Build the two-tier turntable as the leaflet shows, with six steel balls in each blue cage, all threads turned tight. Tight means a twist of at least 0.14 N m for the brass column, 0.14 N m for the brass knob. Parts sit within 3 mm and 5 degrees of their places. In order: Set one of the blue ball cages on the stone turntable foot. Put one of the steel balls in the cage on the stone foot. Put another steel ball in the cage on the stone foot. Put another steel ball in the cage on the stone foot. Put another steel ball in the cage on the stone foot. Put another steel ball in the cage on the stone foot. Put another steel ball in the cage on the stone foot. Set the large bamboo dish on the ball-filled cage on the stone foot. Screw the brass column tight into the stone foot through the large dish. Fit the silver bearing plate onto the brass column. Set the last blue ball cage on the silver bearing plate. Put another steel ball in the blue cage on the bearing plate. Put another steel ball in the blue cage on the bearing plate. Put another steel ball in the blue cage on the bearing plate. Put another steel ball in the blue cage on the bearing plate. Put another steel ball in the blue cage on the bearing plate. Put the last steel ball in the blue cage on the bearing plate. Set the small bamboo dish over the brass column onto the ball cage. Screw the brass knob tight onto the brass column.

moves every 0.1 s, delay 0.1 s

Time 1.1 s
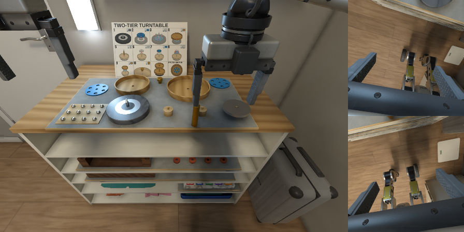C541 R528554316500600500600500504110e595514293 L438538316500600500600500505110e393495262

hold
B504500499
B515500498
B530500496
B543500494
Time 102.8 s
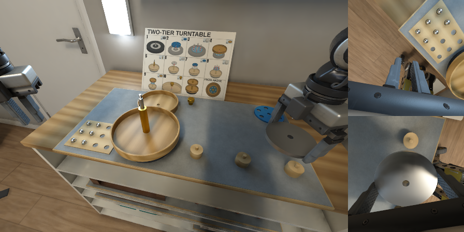C541 R564574311500600500517500401107e621528269 L412570320500600500594500535020e378523257

R448483514e469482542
R448485514
R448486514
R448486514
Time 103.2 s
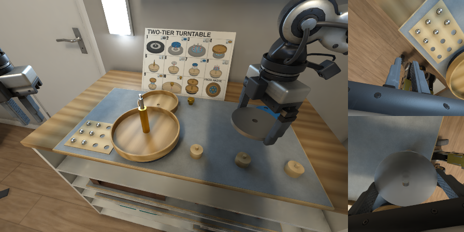C541 R541567317500600500517500401107e606521287 L412570320500600500594500535020e378523257

R448486514
R448486514
R448485514e453486521
R448485514e451486517
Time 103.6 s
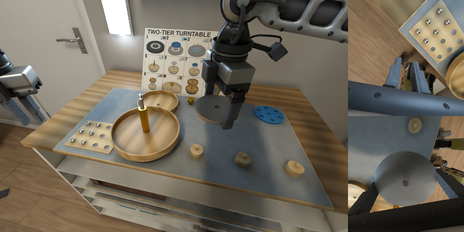C541 R522562323500600499517499401107e586516299 L412570320500600499594500535020e378523257

R448486514e449489514
R448487514e448491510
R448487514
R448488514
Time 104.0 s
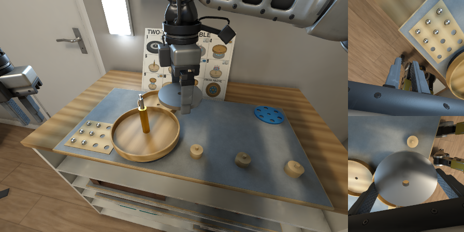C541 R497556329500600499517499401107e563512304 L412570320500600499594500535020e378523257

R451491513
R457496512
R473504508
R490510504
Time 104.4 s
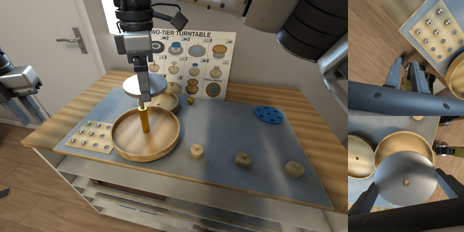C541 R480554334500600499517499401107e543512303 L412570320500600499594500535020e378523257

R500508502
hold
hold
hold
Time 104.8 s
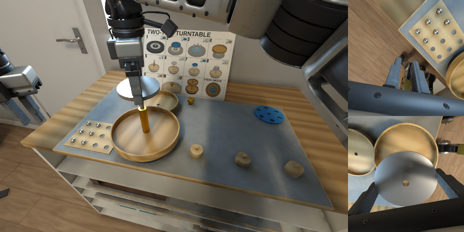C541 R479557334500600500517500401107e543513303 L412570320500600499594500535020e378523257

R500503500
R500507501
R500509501
R500510500
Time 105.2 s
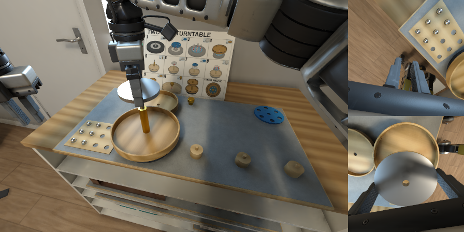C541 R479560334500600500517500402107e543514304 L412570320500600499594500535020e378523257

R500510500
R500509500
hold
hold
